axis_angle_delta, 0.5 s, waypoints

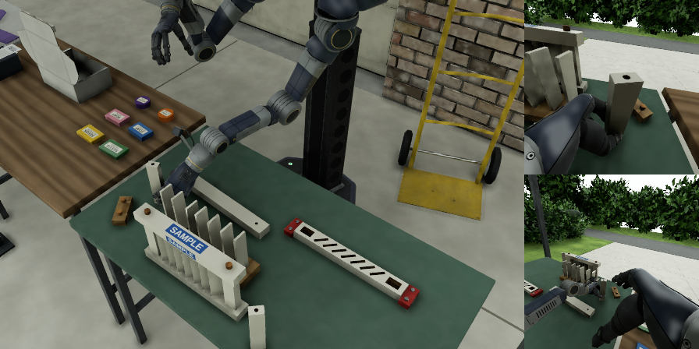R 478 -57 322, 0 60 -80, 88 37 28, 96, tips 15 -12 123, 21 106 124, 4 106 125, -13 107 122, -28 104 102. L 701 156 27, 43 -51 -74, -77 -64 0, 16, tips 15 -31 123, 24 -62 125, 6 -63 125, -10 -40 60, -21 -39 55. Base. Camera 1039 1205 1109, -41 -60 -69, -82 58 -2

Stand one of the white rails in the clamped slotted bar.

right rotation: 0.08 1.00 -0.04 0.1
left position: -2.0 1.3 4.7; rotation: 0.13 0.40 -0.90 1.8; gripper: 0.2; thumb: 0.2 -2.0 -0.7; index: -0.2 1.1 -0.4; middle: 0.0 1.1 -0.5; ring: 0.0 -0.1 -0.4; little: 0.0 -0.1 -0.3
base: 0.0 0.0 0.0
